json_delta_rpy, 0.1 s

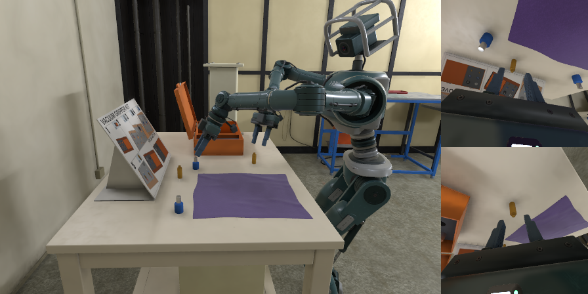R 403 166 93, 18 38 -91, -90 44 0, 41. L 602 388 108, 46 16 -87, -38 93 -3, 42. Base. Camera 279 1324 441, 23 -92 -31, -97 -25 1

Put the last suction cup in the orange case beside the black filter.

{"left": {"position": {"x": -4.7, "y": 23.7, "z": -1.1}, "rotation": {"roll": -0.3, "pitch": 0.4, "yaw": 1.7}}}
